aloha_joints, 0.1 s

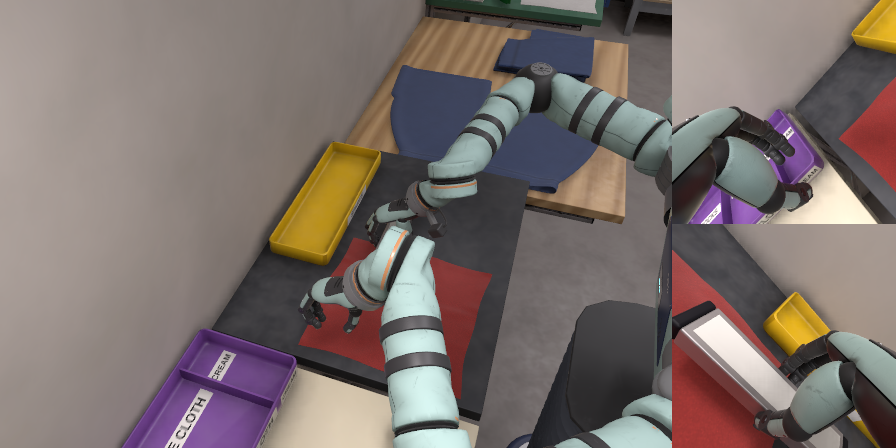R joints 98 49 -80 107 -151 90 -122, 558 -65 918, 0 0 -100, 100 3 0, 34, tips 12 15 104, 17 61 105, 3 62 105. L joints 80 68 -46 113 98 -106 94, 553 208 1011, -1 0 -100, -100 -1 1, 30, tips 13 -19 104, 18 -61 105, 4 -62 105. Torso joints 184. Base. Camera 340 679 1695, 29 -67 -68, -92 -39 -2
[1.396, 1.189, -0.798, 1.975, 1.705, -1.857, 1.637, 0.37, 0.013, -0.019, 0.104, 0.018, -0.061, 0.105, 0.004, -0.062, 0.105, 1.706, 0.862, -1.400, 1.872, -2.634, 1.570, -2.137, 0.42, 0.012, 0.015, 0.104, 0.017, 0.061, 0.105, 0.003, 0.062, 0.105, 0.184, 0.000, 0.000, 0.000]

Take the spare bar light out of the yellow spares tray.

[1.369, 1.085, -0.837, 1.908, 1.578, -1.818, 1.637, 0.21, 0.013, -0.024, 0.103, 0.018, -0.056, 0.104, 0.004, -0.059, 0.105, 1.767, 0.735, -1.436, 1.852, -2.651, 1.633, -2.058, 0.24, 0.015, 0.042, 0.096, 0.017, 0.045, 0.100, 0.003, 0.053, 0.102, 0.184, 0.000, 0.000, 0.000]
